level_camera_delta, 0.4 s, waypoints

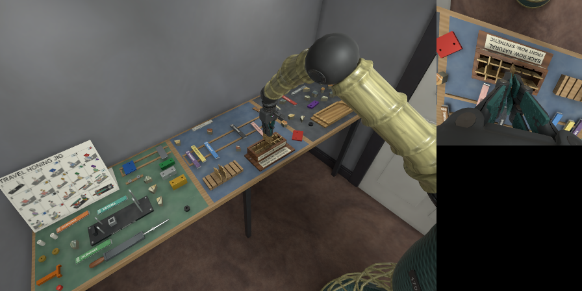R 174 803 878, 0 100 0, -85 0 -53, 3. Base. Camera 954, -8 71 70, 99 11 0

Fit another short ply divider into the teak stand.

R500506499500500500497 B500500500
